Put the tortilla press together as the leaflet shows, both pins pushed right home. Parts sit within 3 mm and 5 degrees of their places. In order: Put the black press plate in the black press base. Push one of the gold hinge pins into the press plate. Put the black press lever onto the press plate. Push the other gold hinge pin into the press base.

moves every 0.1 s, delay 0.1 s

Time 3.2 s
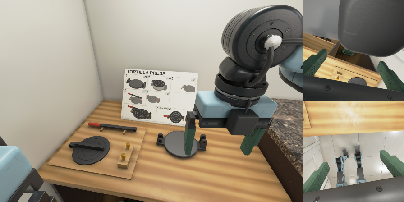C530 R533560301500600500600500500110e606518279 L463553263500600500400500501110e399535289 E500530

hold
B501498498
B504492493
B508484486
B512477479
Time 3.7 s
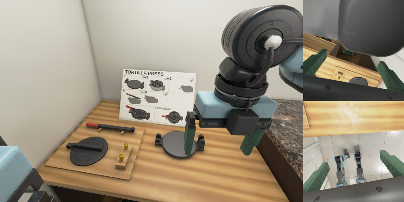C530 R533560301500600500600500500110e606518280 L463553263501600500400501501110e398535288 E500530

B515472475
B516469472
B517467471
B516469472
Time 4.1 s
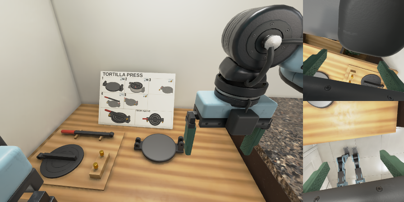C530 R533560301500600500600500500110e604517279 L463553263500600500400500501110e396535286 E500530

B514472475
B511478479
B508485486
B504492493
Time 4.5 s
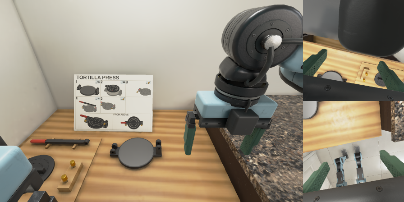C530 R533560301499600500600501500110e604517279 L463553263500600500400500501110e397535287 E500530

hold
hold
hold
hold
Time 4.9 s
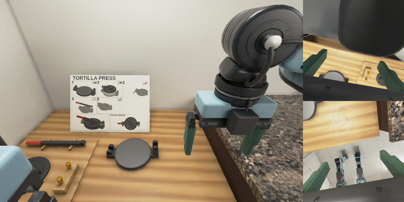C530 R533560301500600500600500500110e607518279 L463553263500600500400500501110e399535289 E500530

hold
E502501
E515507
E531514
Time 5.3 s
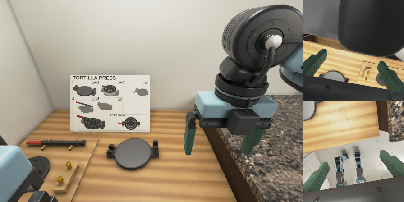C530 R534560301500600500600500499110e607517279 L463553263500600500400500501110e399535289 E500531

E538518
hold
hold
hold
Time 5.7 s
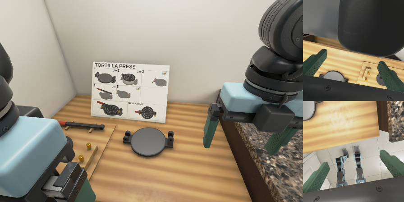C534 R543559296500600500599500486110e612516264 L468552268500600500401500515110e408533302 E508534

hold
hold
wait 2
R505494497 L493504507500496500500e483501494
R511488493501501500500 L485508515500491500495e466500486
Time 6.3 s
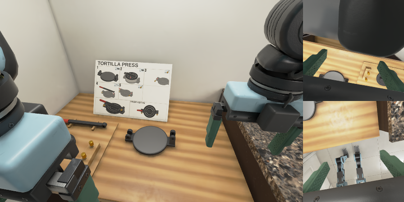C534 R544558296500600500599500485110e613516263 L468552269500600500401500515110e409533303 E508534

R516483490 L477512522500486500500e451500477
R518481488501501500500 L473514527500483500496e447497469
R516483490 L471515529500483500500e449495464
R512487493500501499500 L471515529500483500497e456496464
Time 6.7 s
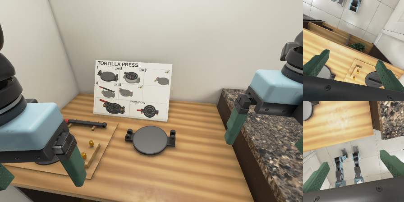C534 R551551292499600502599501484110e618515258 L458558280500600500400500493101e390533294 E508534

R507494497 L470516529500482500500e464499466
L470515530500482500497e472505472
L471515530501483500500e477513478
L471516529501482500496e482514481
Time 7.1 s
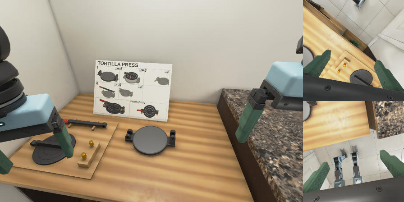C534 R553548290500600502599500483110e619514255 L445564293500600499406500467095e374533280 E508534

L471516529500482501500e485513484
L471515529500482501497e488511486
L472516529500483501500e489509487
L472516530501483500496
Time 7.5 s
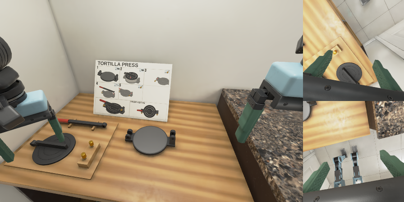C534 R553548290500600502599500483110e619514255 L432571305500600499418500443088e367539272 E508534

L471515530501482500500
L471516529500482500497
L471516529500482500500
L472516530500483501496
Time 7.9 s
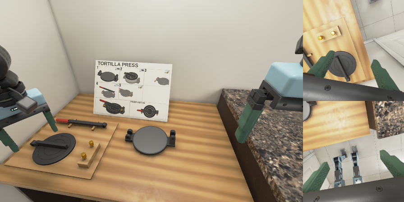C534 R553549290500600502599500483110e619514255 L420578319501600499436500423081e364542268 E508534

L472515530501483501500
L472515530501482500497
L471516529500482500500
L472516530500483500497
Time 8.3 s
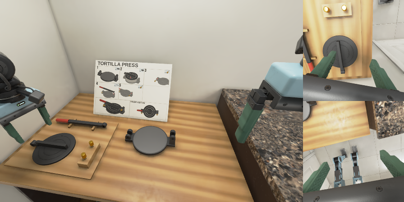C534 R553548290500600502599500483110e619514255 L407585332501600500458500409074e364545268 E508534

L473516530501483501500
L475516528501484501500
L483517519500489500500
L491517510500494500500
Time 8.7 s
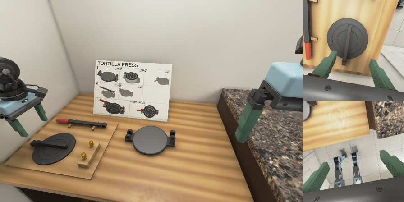C534 R553548290500600502599500483110e619514255 L395592344500600499482499402071e366547272 E508534

L497511504e500499500
hold
L501499500501500500500
hold
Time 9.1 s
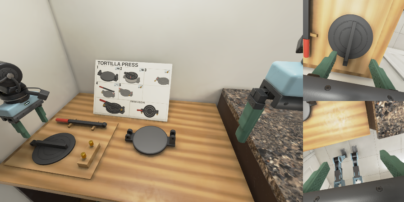C534 R553548290500600502599500483110e619513255 L394596345500600500485500401071e366547273 E508534

L501502500500500500497
L502512502
L503524504500500500495
L503536507
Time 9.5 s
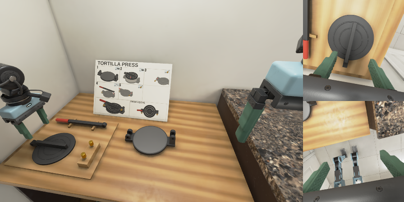C534 R553548290500600502599500483110e619513255 L395599346500600500485500401063e366547273 E508534

L504543508500500500488
L504540505
L502532502501500500485
L501526501
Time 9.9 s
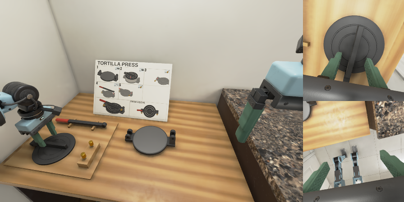C534 R553548290500600502599500483110e619513255 L396616348500600499485499401044e369552275 E508534

L500521500500500500500
L500512500
hold
L500500500
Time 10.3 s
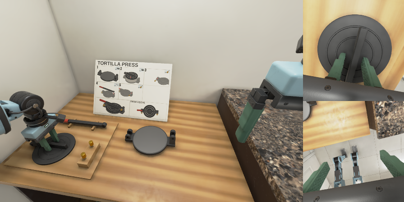C534 R553548290500600502599500483110e619513255 L396623348500600500485500401036e369555276 E508534

L500500500500500500464
hold
hold
hold
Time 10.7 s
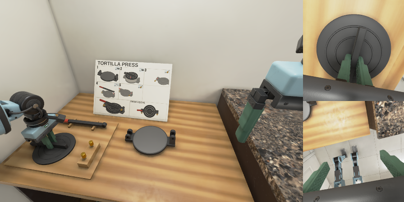C534 R553548290500600502599500483110e619513255 L396623348500600500485500401013e369555276 E508534

hold
hold
L500487501
L501474501
L507460503
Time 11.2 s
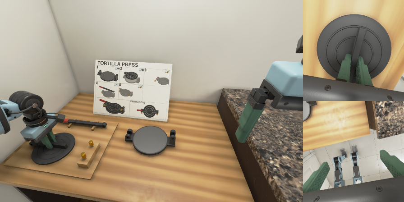C534 R553548290500600502599500483110e619513254 L396622348500600499485499401013e369555276 E508534

L516452502
L530461503e508487511
L542475505e513491516
L550484506e519496522
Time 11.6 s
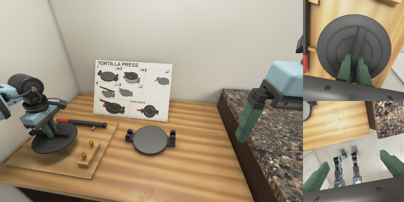C534 R553548290500600502599500483110e619514255 L405607349500600499485499401013e371551278 E508534

L551486506e521497522
L551486506e523496522
L551488505e525496522
L551489506e528497523
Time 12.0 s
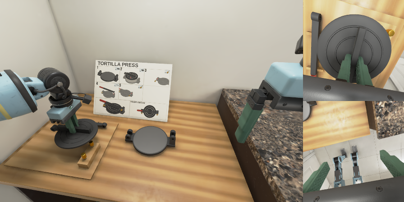C534 R553549290500600502599500483110e619514255 L427604352500600500485500401013e380550287 E508534

L551490506e531497523
L551492505e533498522
L552492505e536497521
L552495505e536498518
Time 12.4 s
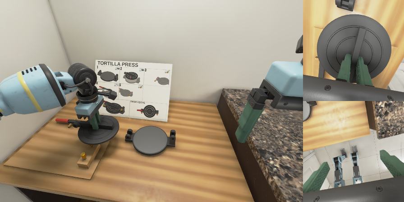C534 R553548290500600502599500483110e619513255 L449602354500600499485499401013e393549297 E508534

L551496506e540498518
L550498505e540499515
L551497505e544499514
L551499505500499500500e546500511
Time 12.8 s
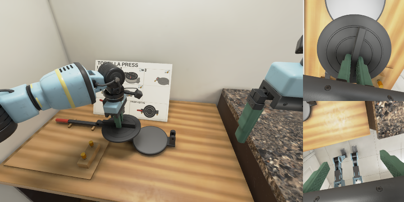C534 R553548290500600502599500483110e619513255 L471602356500600500485500401013e410549305 E508534

L551499505e549500509
L548500504e547500505
L543501504e542500501
L527505502e528502500
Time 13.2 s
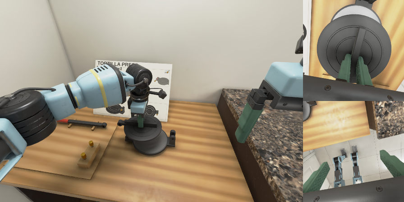C534 R553549290500600502599500483110e619514255 L493604359500600499486500401013e431551309 E508534

L512508501e515504500
L502504501e505502500
Le500499500
hold
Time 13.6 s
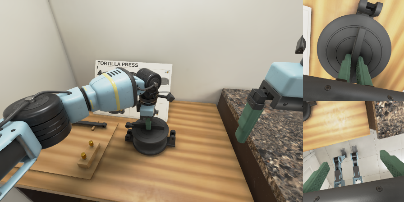C534 R553548290500600502599500483110e619513255 L498608359500600500486500401013e439552308 E508534

hold
hold
hold
L499495498
L499494498
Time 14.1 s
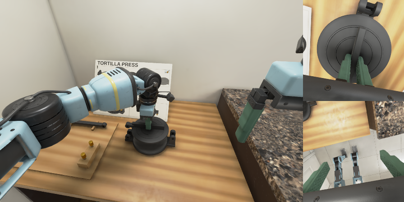C534 R553548290500600502599500483110e619513255 L498608359500600500486500401013e439552308 E508534

hold
hold
hold
L500503496
L500511493500501500500
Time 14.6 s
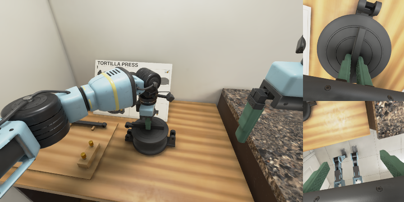C534 R553548290500600502599500483110e619513255 L498608359500600500486500401013e439552308 E508534

L500515494
L500511498
L500505500
L500498501
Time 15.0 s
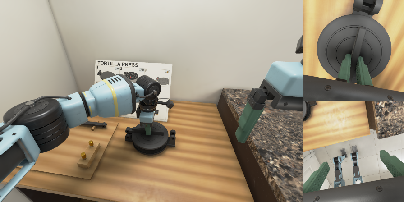C534 R553548290500600502599500483110e619513255 L498615357500600500485500401013e438556308 E508534

L501496501
L501497501
L500497501
L500499500
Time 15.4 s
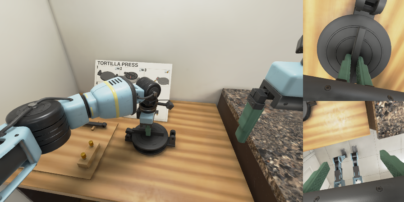C534 R553548290500600502599500483110e619513255 L498616358500600499485499401013e438556308 E508534

R500500499 L500502499
L500504498
L500504498
L500502499
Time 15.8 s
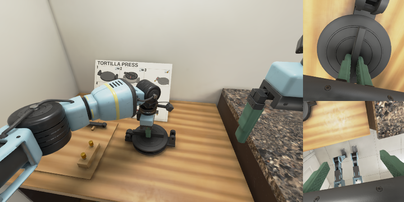C534 R553548290500600502599500483110e619513255 L498619358500600500485500401013e438558308 E508534

L500501500
L500501499
hold
hold
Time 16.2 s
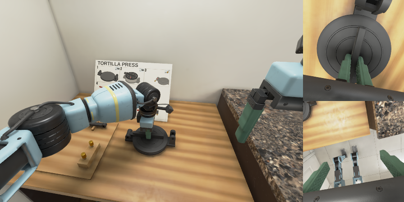C534 R553548290500600502599500483110e619514255 L498621358501600501485501401013e438559308 E508534

L500496500500500500500
hold
hold
hold
L500495500
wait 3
L500495499500500500517
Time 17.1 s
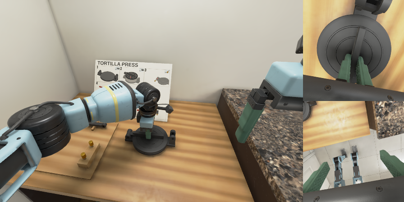C534 R553548290500600502599500483110e619513255 L498621358501600501485501401013e438559308 E508534

L500500499
hold
hold
L500501500
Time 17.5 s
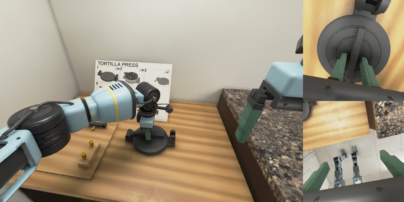C534 R553548290500600502599500483110e619514255 L498620358501600501485501401030e438559308 E508534

L499494499499500501500
L499484499
L498473499499500501500
L495465498499499502500
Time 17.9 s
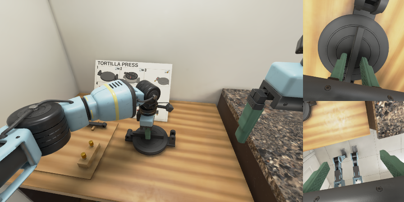C534 R553548290500600502599500483110e619514255 L498617358500600500485500401030e438557308 E508534

L487470495499496506500
L478483491498493510500
L473494488497491512500
L470497487497490513500
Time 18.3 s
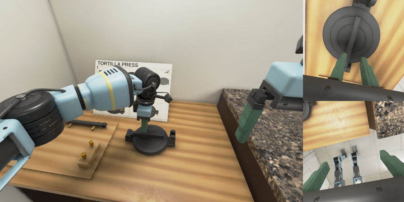C534 R553548290500600502599500483110e619514255 L493606356492600498491498400030e435550309 E508534

L469498487497490514500
L469499487497490514500
L469499486497490514500e493488500
L470498486497490514500e494480499
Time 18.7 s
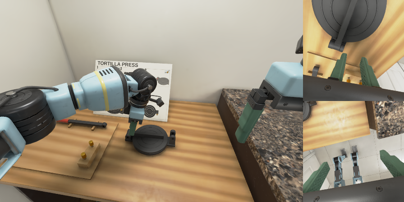C534 R553548290500600502599500483110e619514255 L479605350473596492507493400030e431549309 E508534

L470497487497490514500e497479499
L470498486496490514500e498484499
L470497486496489514500e498484498
L470497486497489514500e499486499
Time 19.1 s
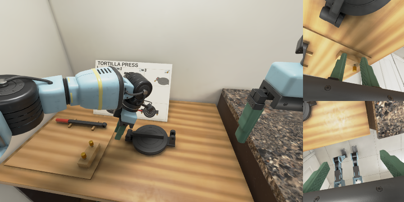C534 R553548290500600502599500483110e619514255 L466605344456588482524493403030e429541308 E508534

L471497486497490514500e498488498
L471498486497490514500e498490498
L471497486497490513500e497495500
L471498486497490513503e494500500
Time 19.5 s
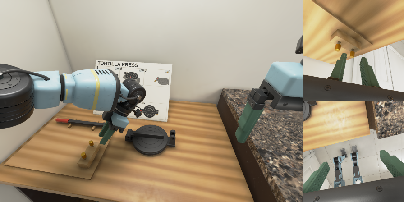C534 R553548290500600502599500483110e619514255 L452604338442576470541496409030e428535308 E508534

L477501489497492511500
L485506493498495507500
L493507496499497504500
hold
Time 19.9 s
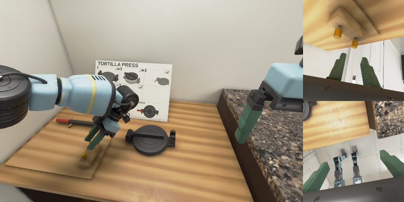C534 R553549290500600502599500483110e619514255 L442605333436565461552499414033e425537308 E508534

hold
L500500500
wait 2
L501501501
hold
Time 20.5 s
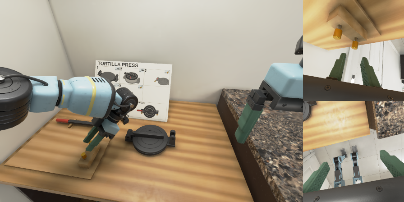C534 R553549290500600502599500483110e619514255 L442605333435564460553500415033e425538308 E508534

hold
hold
L496508498
L492516495500500500497
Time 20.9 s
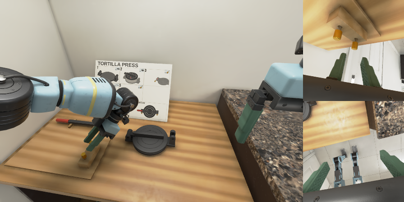C534 R553549290500600502599500483110e619514255 L442606333435564460553500415033e426538308 E508534

L490519494
L490515494500500500497
L490512494
L492510494
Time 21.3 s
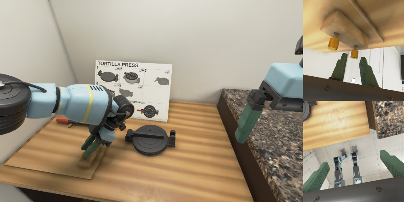C534 R553549290500600502599500483110e619514255 L437613331435564459553500415028e423541308 E508534

L495505497
L498501499
L500500500
L500500500500500500472
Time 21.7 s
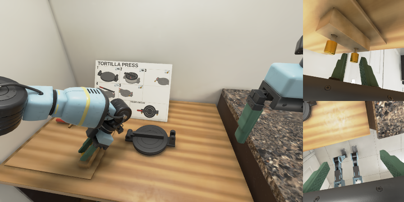C534 R553549290500600502599500483110e619514255 L436615329435564459553500415028e420542307 E508534

hold
hold
hold
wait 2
L500487500
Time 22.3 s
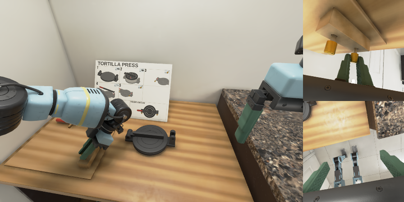C534 R553549290500600502599500483110e619514255 L436615329435564459553500415015e420542307 E508534

L501474500
L502466501501500499500
L503467500503499498500
L506477501506496496500
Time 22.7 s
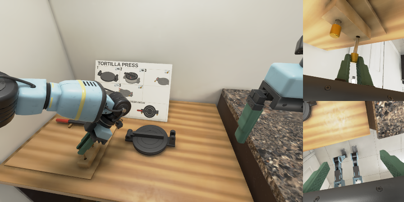C534 R553549290500600502599500483110e619514255 L436606330435565460553500415015e418536306 E508534

L510490502510494494500e492486495
L512499503513494492500e491490496
L513503504514493491500e488492495
L514504504514493491500
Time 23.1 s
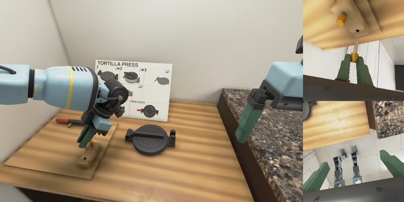C534 R553548290500600502599500483110e619513255 L440599330444575466559507419015e414529304 E508534

L514505504514493491500
L514506504514493490500
L513504505514492490500
L513503504514492491500
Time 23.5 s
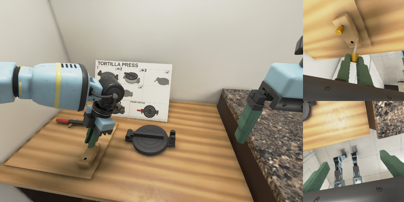C534 R553549290500600502599500483110e619514255 L446602332459588478569514429015e408528302 E508534

L514503504515493491500
L514504505515493491500
L513503505514493491500
L513503505514493491500
